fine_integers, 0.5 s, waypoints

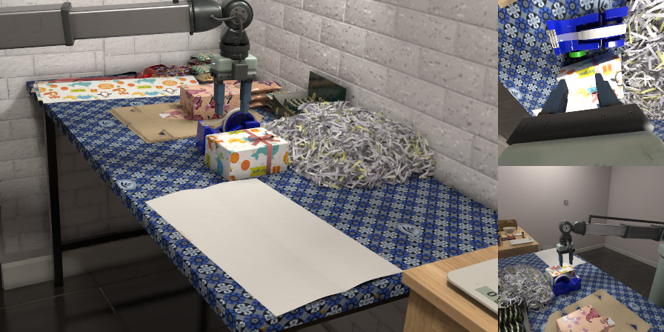R 459 -865 131, 0 0 -100, 63 -77 0, 52. Camera -983 -1288 597, 90 23 -37, 27 -96 6
45853,-86519,13079,29572,10541,-27,5212

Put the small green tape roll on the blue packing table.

47691,-84667,9381,29511,10708,31,5212
